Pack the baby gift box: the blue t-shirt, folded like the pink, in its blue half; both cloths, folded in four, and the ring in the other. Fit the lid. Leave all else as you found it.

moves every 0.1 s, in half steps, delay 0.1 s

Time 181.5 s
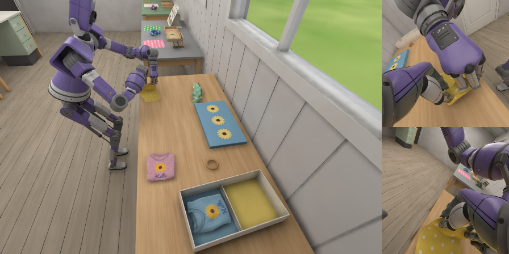C544 R417689563495599512478487597000t515536626i521551626m504552627r487547622e403667470 L436688568490599507476490597000t515463624i521448626m504449625r488453622e382655632

R510498470504502501500 L512498470504502501500
R510500470 L512500468504502501500
R510504470504500501500 L512504468504502499500
R511508472504502501500 L510508468506502499500
R511510472504502501500 L510510470506502501500
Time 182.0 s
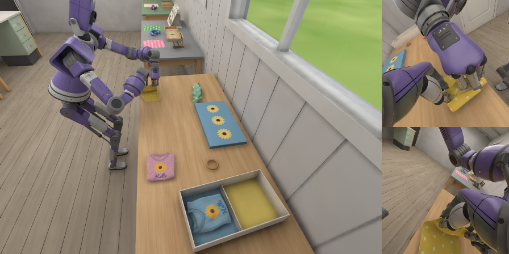C544 R420688555494599515479484596000t515536626i521551626m504552627r487547622e400665462 L439688560489599512478486597000t515463624i521448626m504449625r488453622e389655625

R511512472 L511510472504502501500
R509514475502502502500 L511514474504502501500
R509516477504502501500 L509518475504502499500
R509518479 L509520477504502499500
R509520479504502499500 L507522477504502501500
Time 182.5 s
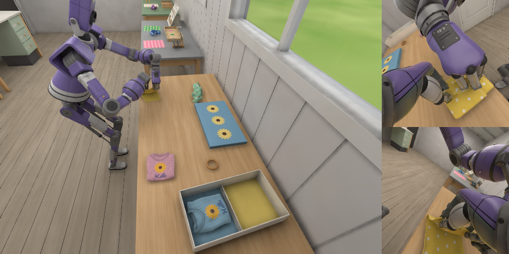C544 R422692549493598519481480596000t515536626i521551626m504552627r487547622e396665456 L442691553488598516480481596000t515463624i521448626m504449625r488453622e393654617

R508522481504502501500 L509522479504502501500
R506524481504502501500 L508524481504502501500
R504526483 L506524483504502499500
R504524487504502499500 L504526487506502499500
R503522492 L503524492
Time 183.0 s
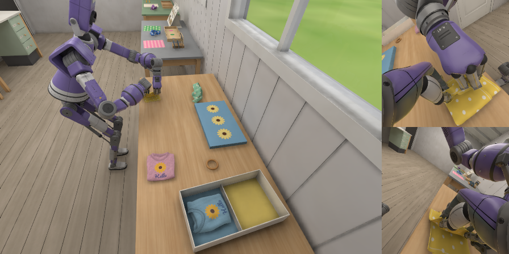C544 R424698544492597522482477596000t515536625i521551626m504552627r487547622e391666452 L444697547487597520482477596000t515463624i521448626m504449625r488453622e395655611

R501520494502500502500 L501520494504502501500
R501514496502500502500 L501516496
R502510498 L501510496
hold
L500502500
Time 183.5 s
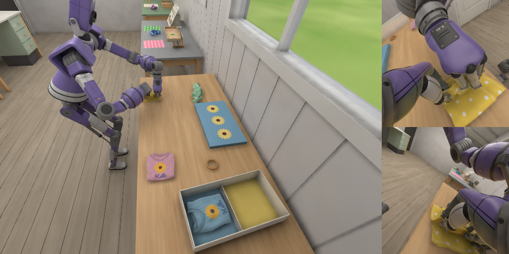C544 R425702542492597525483474595000t515536625i521551626m504552627r487547622e389667452 L444702546487596524483474595000t515463624i521448626m504449625r488453622e396656607

hold
hold
R500498500 L500496502
R500494502500498500500 L501492504500498500500
R501490504498496500500 L501488506498494500500
R499488504498494498500 L501488510498492498500
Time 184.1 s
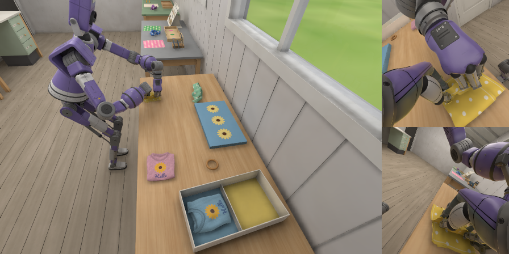C544 R425701542492597524482474595000t515536625i521551626m504552627r487547622e389667452 L444701546487596523482474595000t515463624i521448626m504449625r488453622e396656608

R499490504498492498500 L502488512498492498500
R501492506498492500500 L502490512498494500500
R501496506498492500500 L502494512498494500500
R499498506498492500500 L502498512498492500500
R499500506498492500500 L500502512498492498500
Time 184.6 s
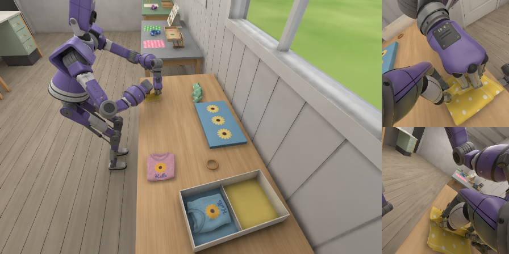C544 R425699544491597522475476594000t515536625i521551626m504552627r487548622e393666454 L445699549486597520476477594000t516462624i521447626m504449625r488453622e395656611

R499504506496494501500 L500504512498492498500
R499510506496494499500 L500508512498492500500
R499514504498494498500 L500512512498494500500
R499512504498494500500 L499512510498496500500
R498510502 L501510508498496498500
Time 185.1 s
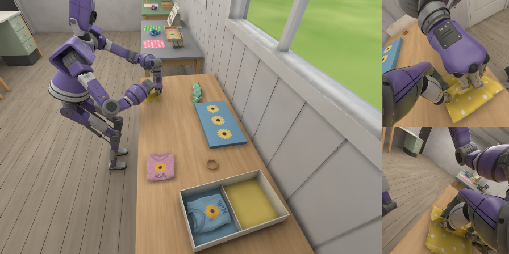C544 R425702545490598519469479593000t515536625i521551626m504552627r487548622e395667457 L444701552485597517470479593000t516462624i521447626m504449625r488453622e392658614

R498506502500498500500
L500502502500500500500
hold
R500502498
Rt501515495i499493497 Lm500502499
R500500500496500499500t501508497i499499499m500500498r500505500 L500498500498500498500t500496498i500501499m500497500r499494501
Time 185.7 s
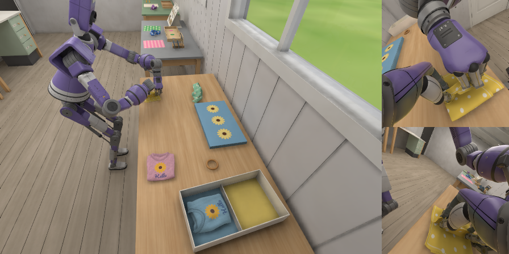C544 R424702546490598519468479592000t515536625i521551626m504552627r487548622e395667458 L444702553485597516468480593000t516462624i521447626m504449625r488453622e391658615

R498500500494500497500t500495499i500512501m500511500r500513501 L500498502494500497500t500508500i500490500m500488501r499483502
R498498502492502497500t500486499i500518500m500515499r499521500 L499498504492500497500t499516500i500482500m500485500r500481500
R501498504492502497500t500483500i500519500m500517500r500515500 L499498504492500497500t499517501i500482500m500483500r501483499
R501496504492500497500t500488500i500512499r501507498 L498498502492500497500t500510500i500489499
R499498504492500497500t500495500i500505499r501506499 L498498502492500497500r500494499
